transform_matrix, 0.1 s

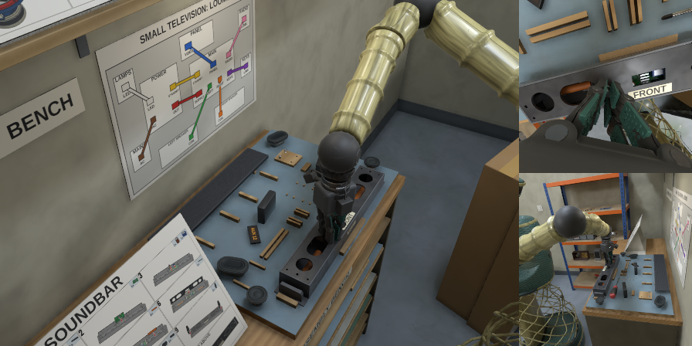R 618 -81 87, 0 0 -100, -79 -61 0, 7. Base. Camera 631 727 897, 15 -77 -62, -98 -18 -1
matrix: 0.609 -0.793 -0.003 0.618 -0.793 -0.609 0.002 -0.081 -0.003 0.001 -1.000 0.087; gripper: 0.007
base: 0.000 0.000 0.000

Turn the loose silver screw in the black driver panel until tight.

matrix: 0.183 -0.983 -0.002 0.623 -0.983 -0.183 0.004 -0.079 -0.004 0.001 -1.000 0.087; gripper: 0.000
